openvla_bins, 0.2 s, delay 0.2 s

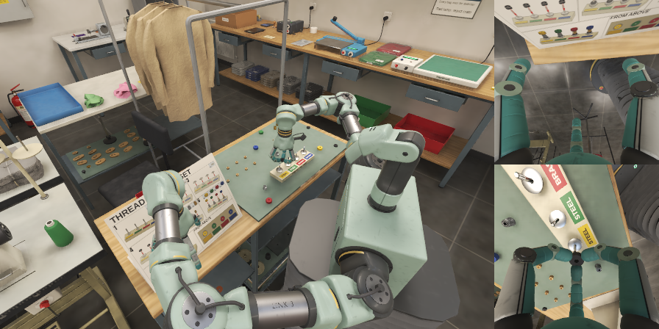R 164 -17 1170, 3 75 66, -27 64 -72, 17, tips 0 -16 132, 14 8 131, -15 8 132. L -186 234 741, 3 75 66, 36 -62 70, 142, tips 0 82 147, 71 -41 147, -71 -41 147. Base. Camera 1664, -3 -75 -66

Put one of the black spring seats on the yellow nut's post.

128 129 129 128 128 128 4 128 128 128 128 128 128 128 128 128 128 128 128 128 128 128 255 128 128 128 128 128 128 128 128 128 128 128 128
